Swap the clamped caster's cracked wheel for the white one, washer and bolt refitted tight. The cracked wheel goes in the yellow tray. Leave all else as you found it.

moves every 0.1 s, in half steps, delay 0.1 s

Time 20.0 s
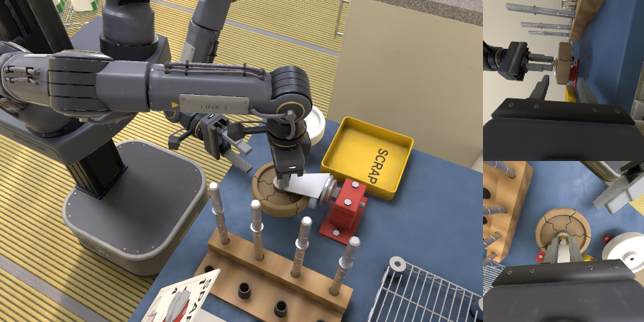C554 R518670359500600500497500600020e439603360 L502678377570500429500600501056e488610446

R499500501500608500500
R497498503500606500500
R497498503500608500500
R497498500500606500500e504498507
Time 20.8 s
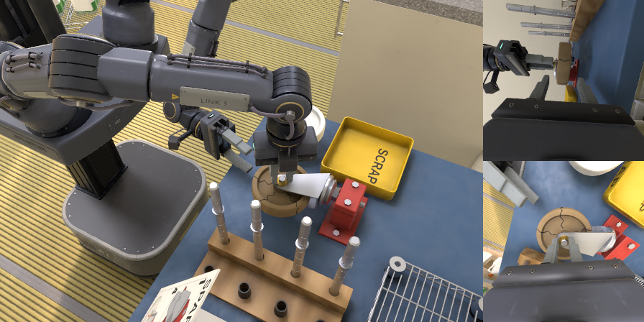C554 R518671359499600500600501500020e440599364 L502678377570500429500600501056e488610446

R499498501500608500500e504498510
R499498501500606500500
R499500501500608500500
R499498501500582500500
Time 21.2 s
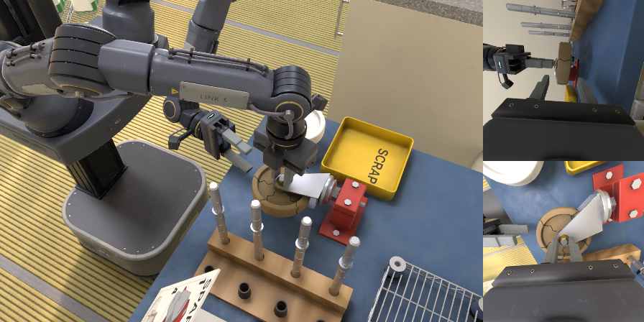C554 R518670359500600500569500428020e441597367 L502678377570500429500600501056e488610446

R499498501500540500500
hold
hold
R497498500499498499480
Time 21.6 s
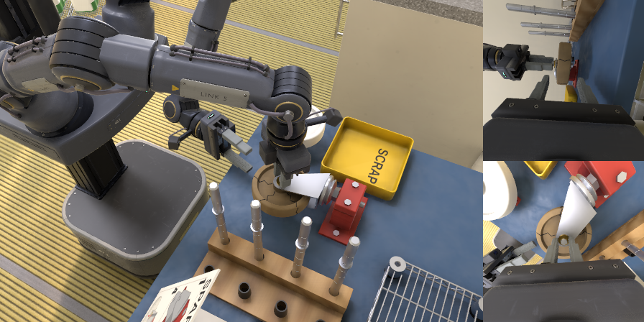C554 R518670359500600500537500407020e441597369 L502678377570500429500600501056e488610446

hold
R499498501500500500500
hold
R497498503500492500500
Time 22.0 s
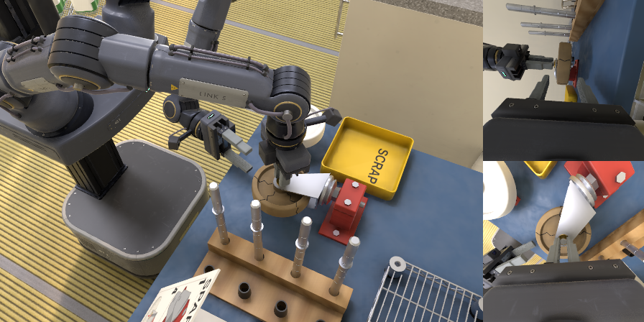C554 R518670359500600500537500407013e441596369 L502678377570500429500600501056e488610446

R497498503500454500500
R497498503500416500500
R497498503500396500500e500516483
R497498503500392500500
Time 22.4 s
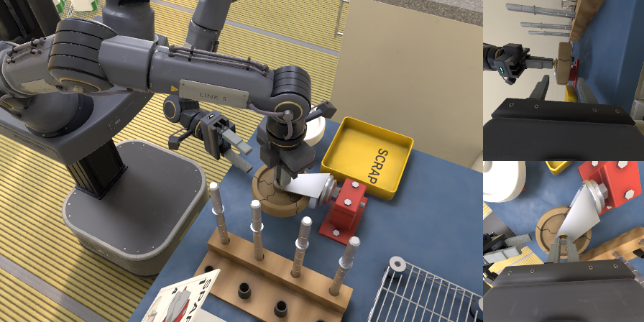C554 R518670359500600500565500424012e441597368 L502678377570500429500600501056e488610446

R496498504500390500500
R496498504501392501500
R496498504501392501500
R496498504501390501500
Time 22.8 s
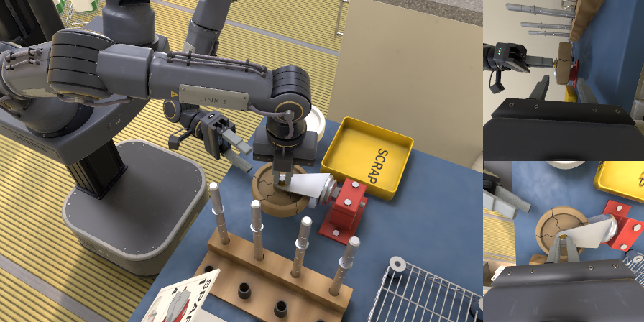C554 R518670359500600500600500493012e440599365 L502678377570500429500600501056e488610446

R496498504501392501500e503518486
R496498504501390501500
R496498504499392501500
R494498506499392501500
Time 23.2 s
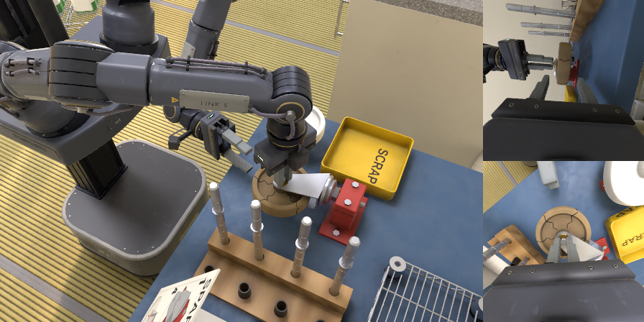C554 R518670359501600500574500567012e440601362 L502678377570500429500600501056e488610446

R494498503500390503500e501520490
R494498503500390503500
R494498503500392503500
R494498503500390503500
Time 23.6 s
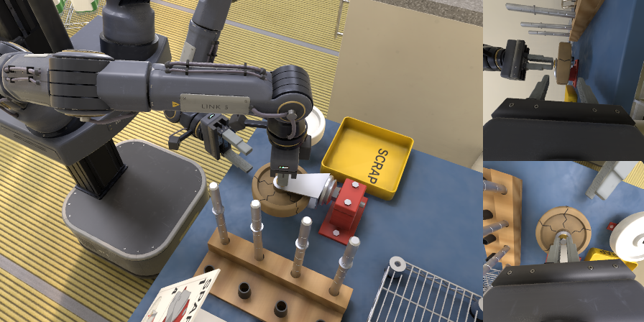C554 R518670359501600500503500600012e439603360 L502678377570500429500600501056e488610446

R494498503501390501500
R494498503500394500500
R493498502499392501500e501518490
R494498500499392501500
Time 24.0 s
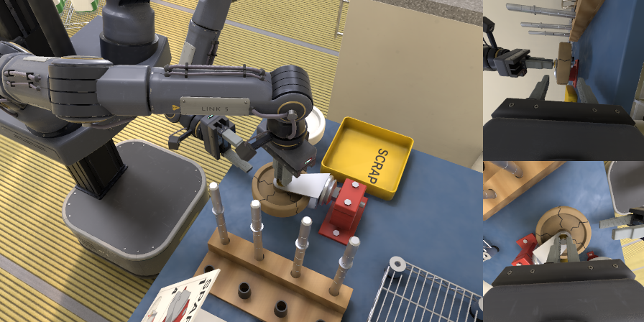C554 R518670359501600500430500571012e439605358 L502678377570500429500600501056e488610446

R494498500499394501500
R496498502499392501500
R496498502499390501500
R496498502500390500500
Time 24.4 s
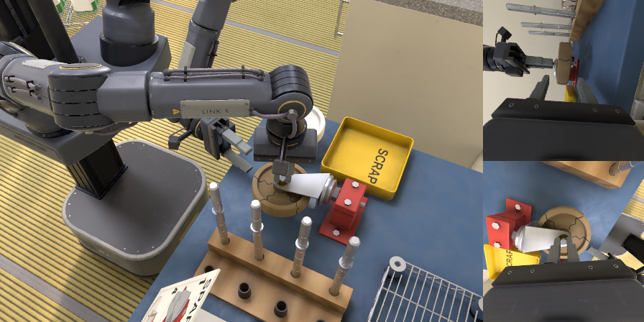C554 R518670359500600500400500499012e439607357 L502678377570500429500600501056e488610446

R496498502500392500500e505518491
R497498500500400500500
R497498500500438500500
R497498500500476500500
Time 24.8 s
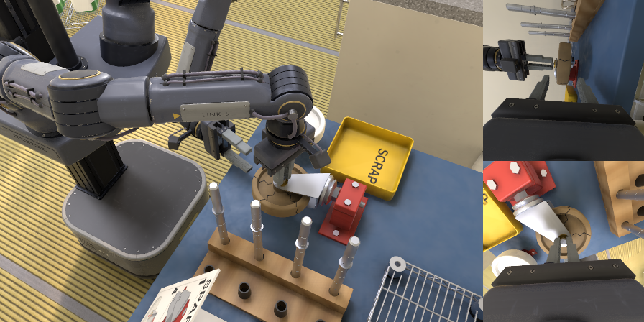C554 R518670359500600500431500428012e439610355 L502678377570500429500600501056e488610446

hold
hold
R499498501500502500510
R499498501500502500508
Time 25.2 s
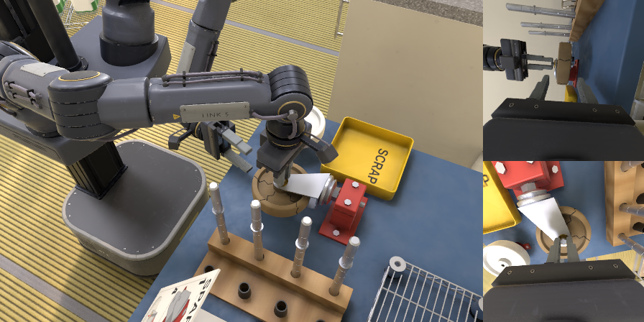C554 R518670359500600500439500421012e439610355 L502678377570500429500600501056e488610446

hold
hold
R497500503500506500500
R497500503500544500500
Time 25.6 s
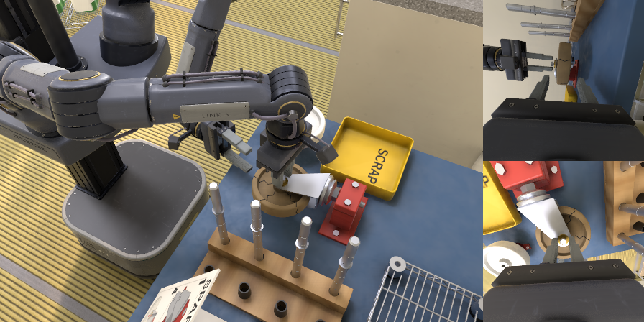C554 R518670359500600500438500422020e439610355 L502678377570500429500600501056e488610446

R499498501500584500500
R499496501500604500500
R499498501499608501500e503498508
R499498501500606500500
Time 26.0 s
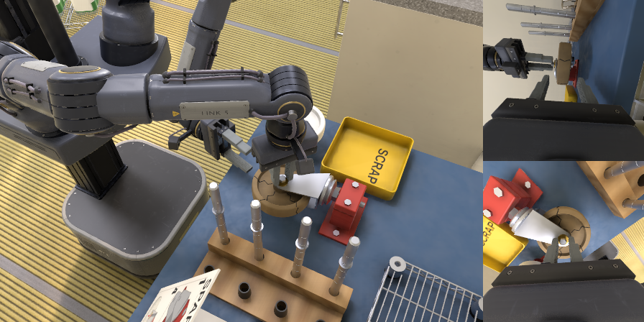C554 R518670359500600500404500472020e439608356 L502678377570500429500600501056e488610446

R499498501500610500500
R497498503500610500500
R497498503500606500500
R499498501500606500500e503498506
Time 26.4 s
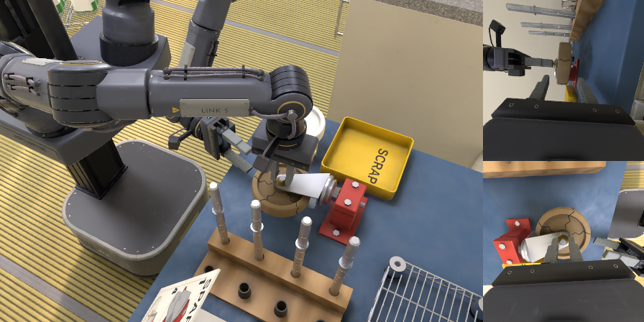C554 R518670359500600500413500550020e439606358 L502678377570500429500600501056e488610446

R499498501500608500500
R499500501500606500500
R499498501500608500500
R499496501500606500500
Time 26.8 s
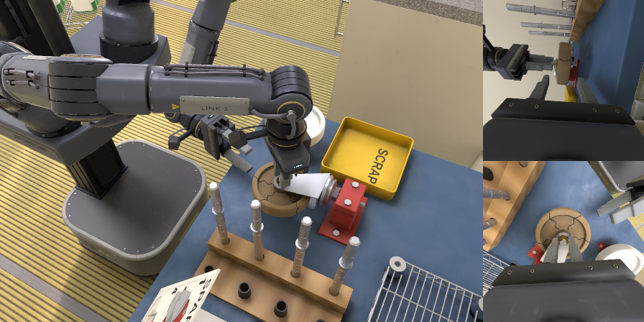C554 R518670359500600500476500597020e439604359 L502678377570500429500600501056e488610446

R499496501500608500500e504498507
R499498501500606500500
R497500503500610500500
R497498503500610500500
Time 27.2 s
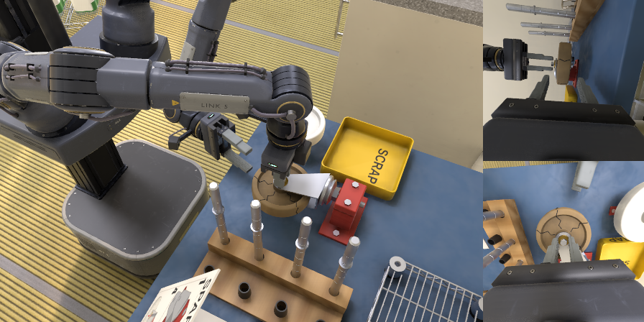C554 R518670359500600500553500585020e440602361 L502678377570500429500600501056e488610446

R499498501500608500500
R497498500500608500500
R499498501500608500500e503496508
R499498501500608500500
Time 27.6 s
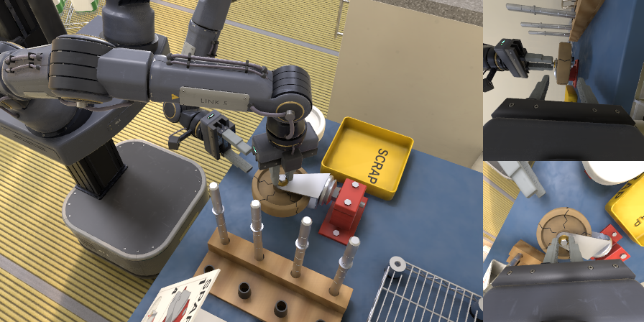C554 R518670359500600500595500530020e440600364 L502678377570500429500600501056e488610446

R499498501500606500500
R499498501499608499500
R497498503499608499500e504496510
R499498501500606500500
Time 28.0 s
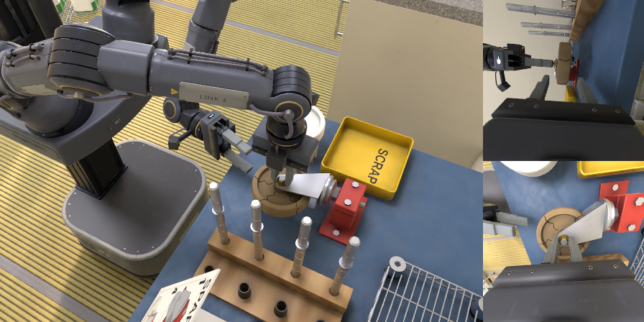C554 R518670359500600500582500443020e440598366 L502678377570500429500600501056e488610446

R499498501500598500500
R499498501500564500500
hold
hold
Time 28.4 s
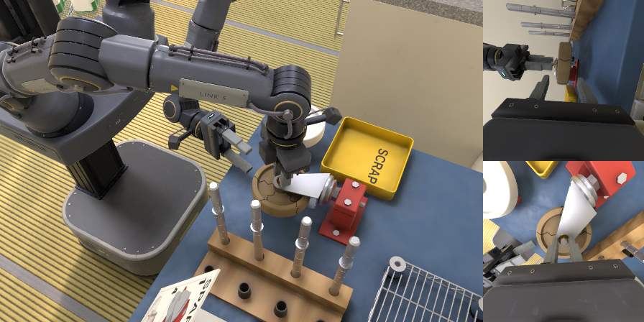C554 R518670359500600500537500407020e441597368 L502678377570500429500600501056e488610446

hold
R497498503500500500480 L508498491
R497498503500492500500 L518498478
R499498501500456500500 L523498473
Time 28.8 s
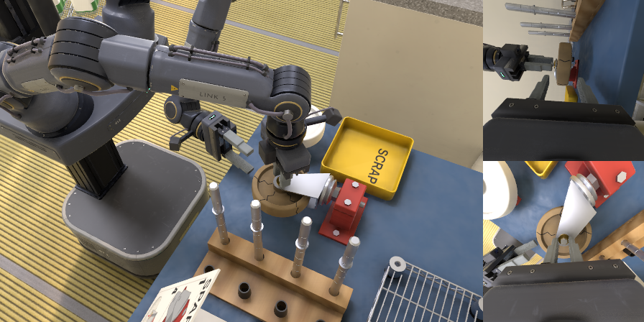C554 R518670359500600500538500407020e441597368 L503678375570500429500600501056e488610446

R499500501500416500500 L522498474
R497500503500396500500 L523498473
R497500503500394500500e500514483 L522498474
R496500504500394500500 L522498477
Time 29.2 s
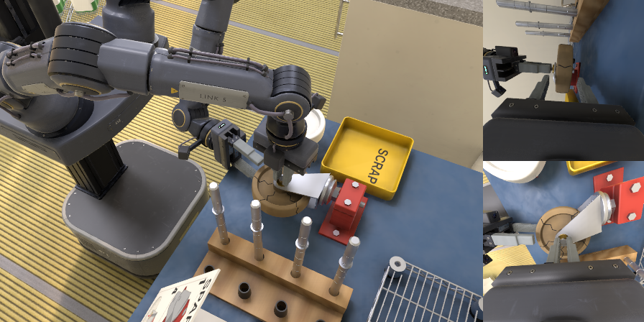C554 R518670359500600500584500446012e440597367 L509678369570500429500600501056e488611446

R496500504501394501500 L518498478
R496500504501392501500 L510498490
R496500504501392501500 L501498499
R496498504500394500500e503518486 L499498501
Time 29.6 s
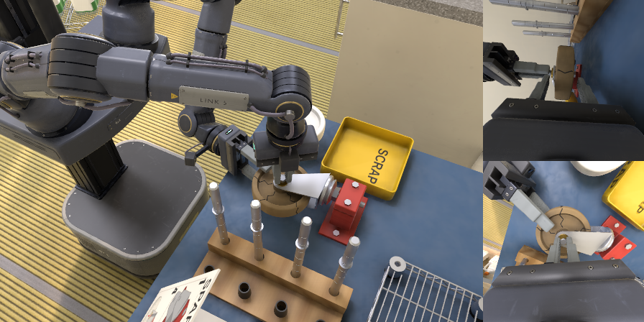C554 R518670359501600500599499514012e440599364 L512678365570500429500600501056e488612445

R496498504500394500500
R496498504500392503500
R496496504500394503500
R494496503500394500500
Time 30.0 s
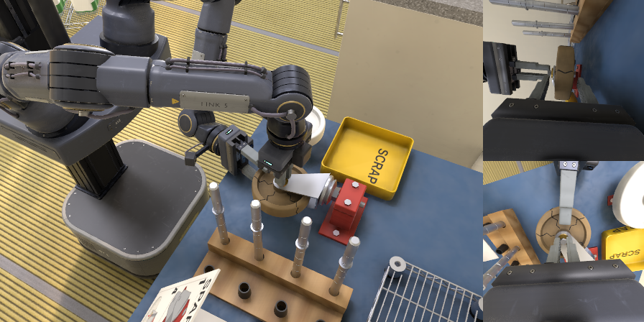C554 R518670359500600500551500586012e440602362 L512678365570500429500600501056e488612445

R494496503500394500500
R494494503499394501500e504518490
R494494503499394501500
R494494503500394503500
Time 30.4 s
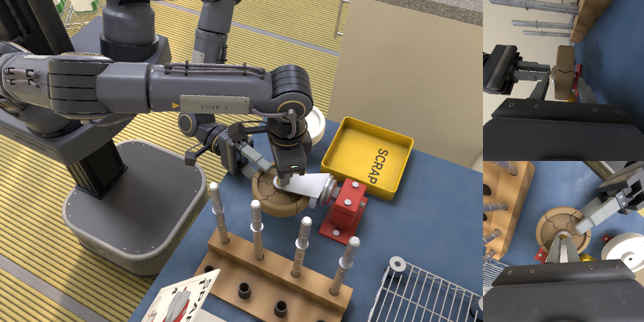C554 R518670359501600500474500597012e439604359 L512678365570500429500600501056e488612445

R494494503499400501500
R494494503500438500500
hold
hold
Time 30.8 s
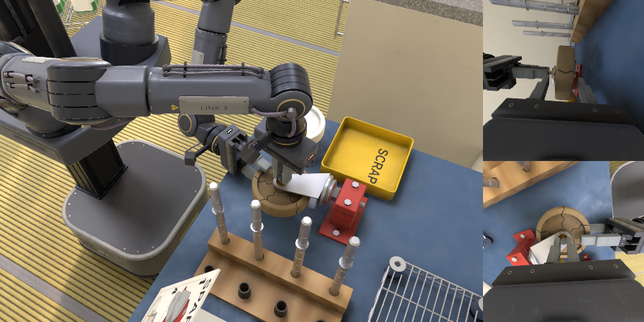C554 R518669359501600500426501567012e439605358 L512678365570500429500600501056e488612445

hold
R496484502 L499498501500500500460
R496470502 L499498501500500500460
R496458502499500501500 L499498501499500499460
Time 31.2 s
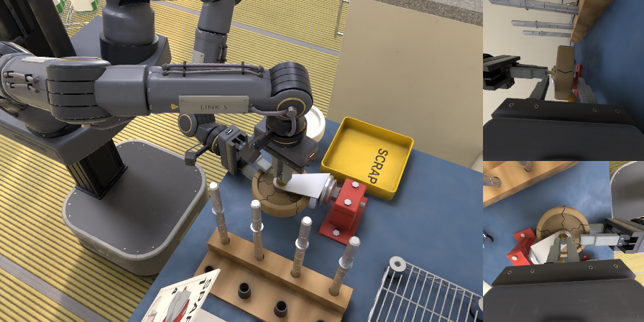C554 R518667359501600500426500567012e439605358 L512678365570500429500600501056e488612445

R496456502
R496460502 L499498501500500500460
R496470502 L499498501500500500468
R496482502
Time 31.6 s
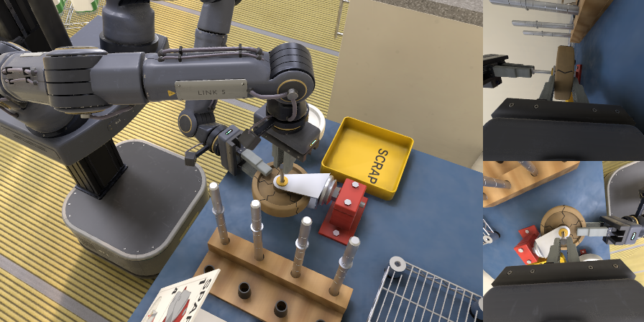C554 R518659359501600500426501567012e439602360 L512678365570500429500600500032e488612445

R499488501
hold
hold
hold
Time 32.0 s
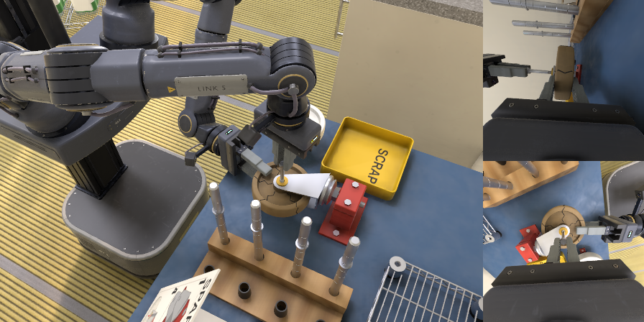C554 R518658359500600500426500567012e439601361 L512678365570500429500600500032e488612445

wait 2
L483496517
L465496536
L449496553
L438494565
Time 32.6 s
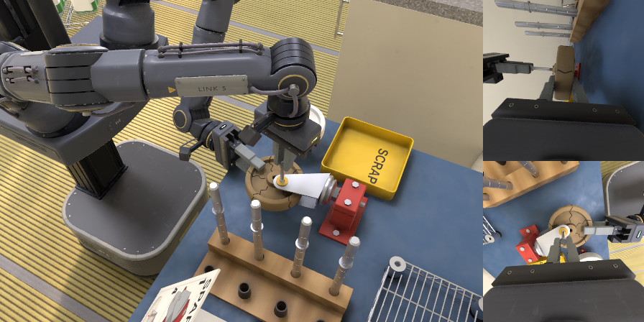C554 R518658359500600500426500567012e439601361 L507678370570501429500600501032e488611446

L434488572501500501500
L439474572503500503500e496472510
L464444560506500508500e492432537
L495416545510498513500e490394577
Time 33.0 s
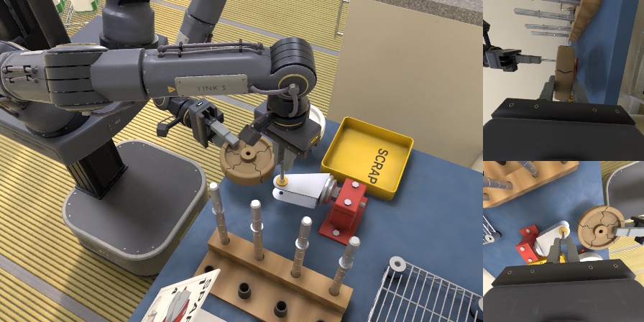C554 R518658359500600500426500567012e439601361 L495676384570503429498600503032e488607447

L531414540514498514500e487382609
L557432538514500514500
L581454534513500512500
L597478526512500511500
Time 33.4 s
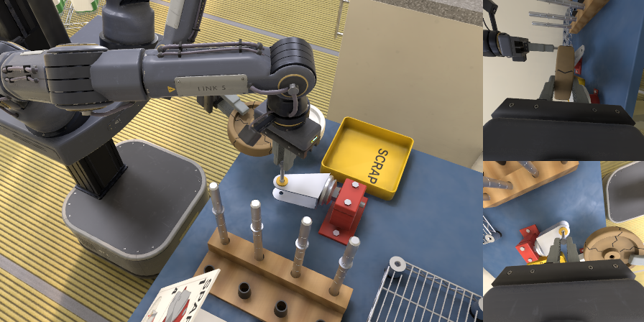C554 R518658359500600500426500567012e439601361 L502659394569520430486598514032e485584468

L607492522510498510500
L607496522509498508500
L607498522509498508500
L604500522507498507500
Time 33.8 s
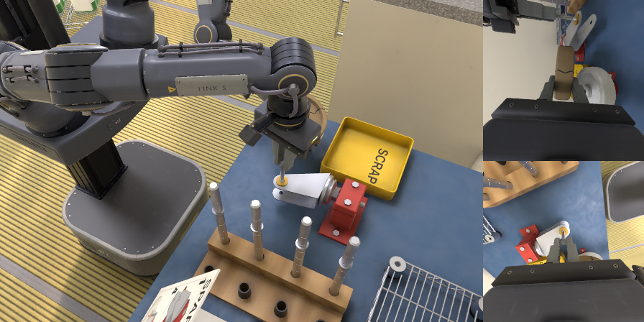C554 R518658359500600500426500567012e439601361 L525658398567532433477595522032e484578485

L604498519507498507500
L604500519509500508500
L604500513507504507500
L598504508506508506500
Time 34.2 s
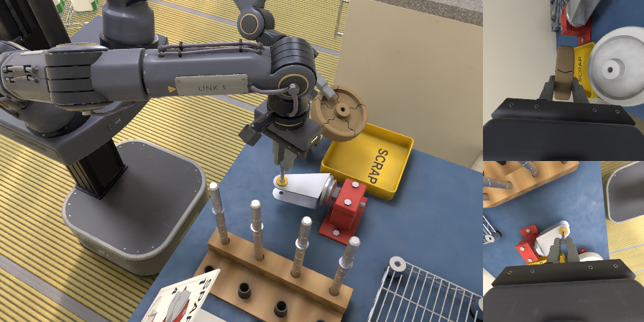C554 R518658359500600500426500567012e439601361 L548659402564541435471591529032e486580491

L578510491504520504500
L558514478503532500500
L538516472497536497500
L526516470496536496500
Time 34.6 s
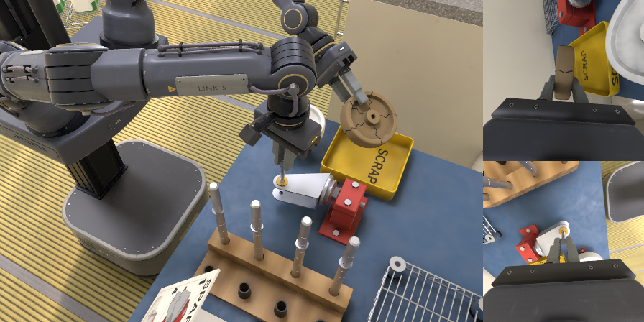C554 R518658359500600500426500567012e439601361 L564662400550546427474589538032e496592499

L521514470494536497500
L516512471494534497500
L511506486
L500500494497506497500
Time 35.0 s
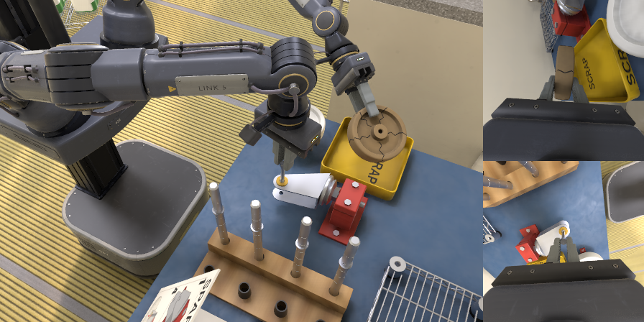C554 R518658359500600500426500567012e439601361 L569666394531543415485590541032e506620507

L494494497
hold
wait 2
L497496497
hold
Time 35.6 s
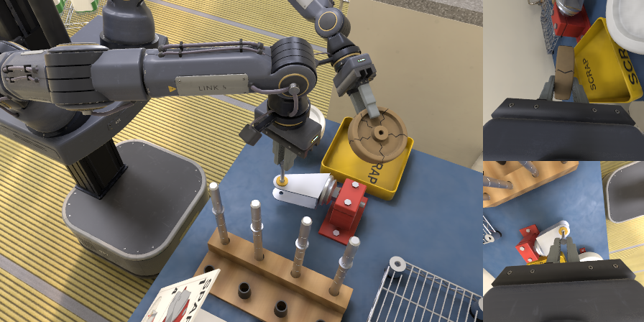C554 R518658359500600500426500567012e439601361 L569666394530543415486590540032e507623507

L496496499
hold
hold
hold
L500514494500500500500
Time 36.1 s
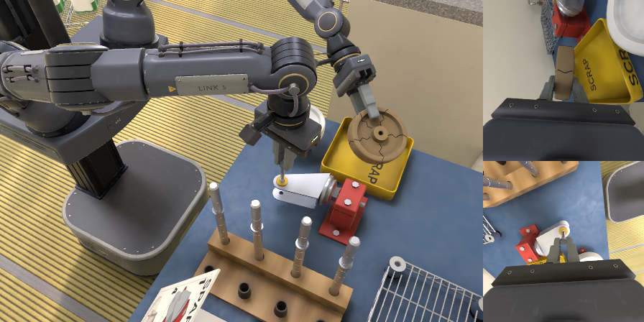C554 R518658359500600500426500567012e439601361 L568666393530543415486590540032e507623507

L501532487501500501500
L501544484504500501500
L503544486504500501500
L503538489
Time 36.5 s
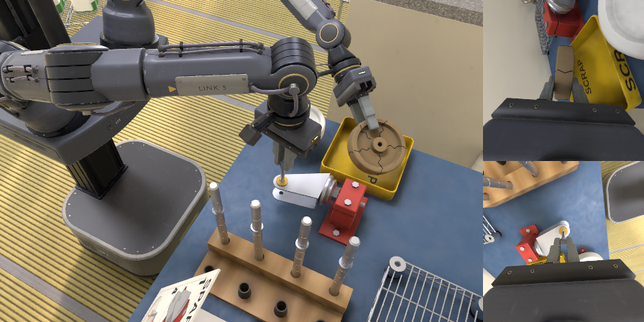C554 R518658359500600500426500567012e439601361 L569673391530545416485589542032e508626503

L503528491501500501500
hold
L497500500
hold
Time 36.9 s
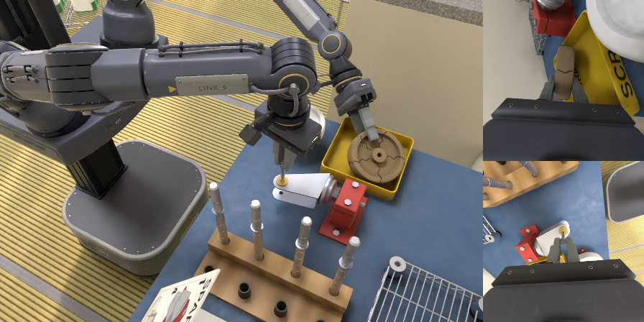C554 R518658359500600500426500567012e439601361 L570679389529547417484588544032e509630500

hold
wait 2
L499496499501500499524
hold
L497496500
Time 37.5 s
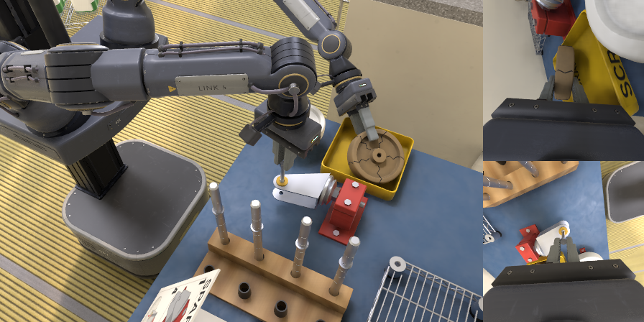C554 R518658359500600500426500567012e439601361 L570679389529548417484588545032e509629500

hold
hold
hold
hold
hold
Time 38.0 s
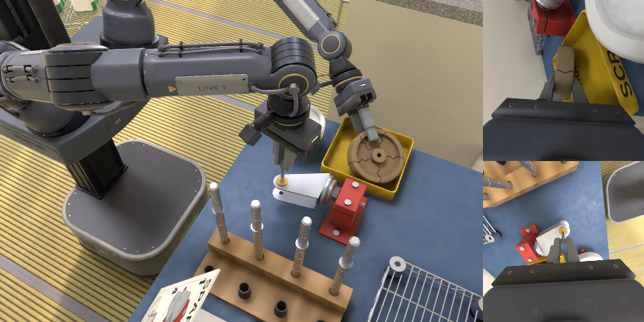C554 R518658359500600500426500567012e439601361 L570679389529548417484588545032e509629499

hold
hold
L496500502504500501500
L496500502513500504500
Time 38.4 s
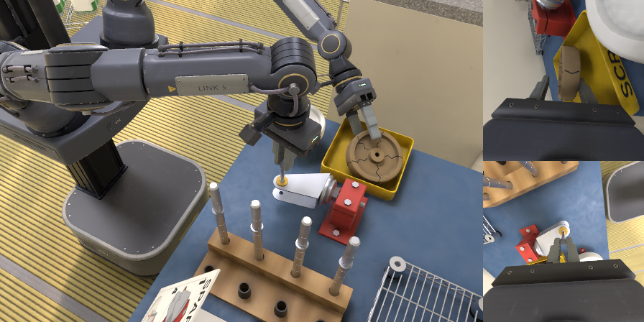C554 R518658359500600500426500567012e439601361 L570679389529547417485588545056e509629500

L494502506519500507500
L495512511523498508500
L493520516523498508500
L493522513523500508500
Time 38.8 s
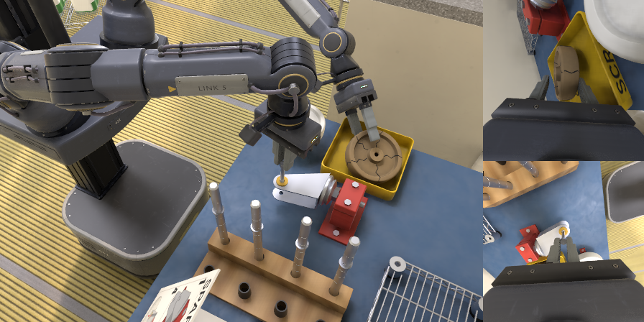C554 R518658359500600500426500567012e439601361 L569681391527558423481581555056e508622495

L496522513523500508500
L496520510523500508500
L493508513516500504500
L490488519504498501500
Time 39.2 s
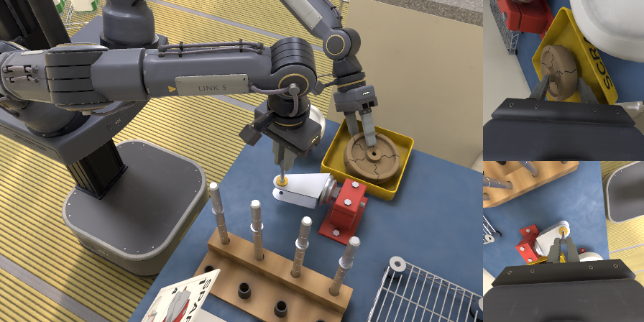C554 R518658359500600500426500567012e439601361 L569686393523572434476570567056e506618488

L489466529494496497500
L487446540489494495500
L480436550484492493500
L470428557479490491500
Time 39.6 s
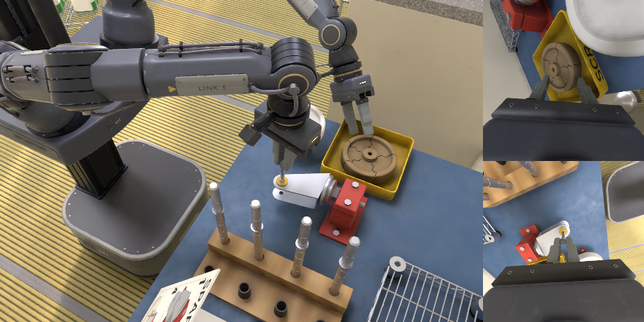C554 R518658359500600500426500567012e439601361 L567680399526570434475571566056e505610495

L456434557476490491500
L438444556474490489500
L422462547474492486500
L410476539474494486500
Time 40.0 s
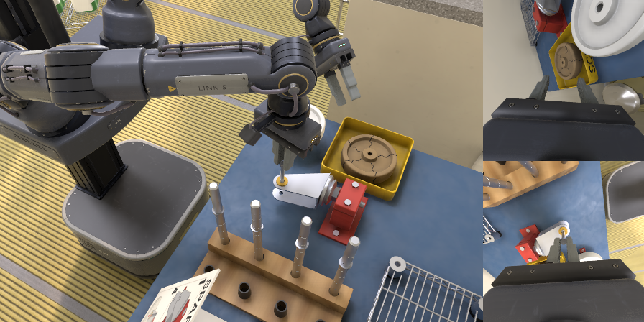C554 R518658359500600500426500567012e439601361 L558667411536556425476583550056e497599514

L406488532476494488500e476502563
L402492530474494486500e480508553
L403494529474496486500e488520547
L402498530474496486500e497534544
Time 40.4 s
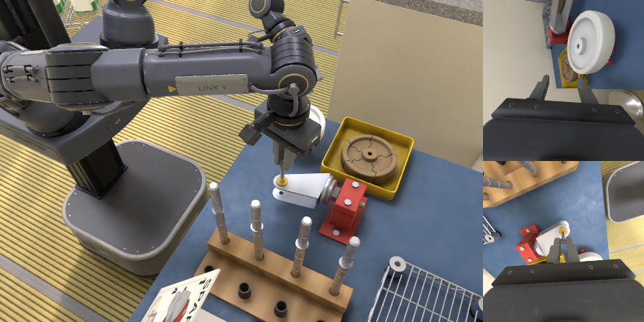C554 R518658359500600500426500567012e439601361 L538663419546537419483593532056e491598529

L413514527473496485500e514568541
L428538523470496485500
L452558512471498486500
L480566500479498488500
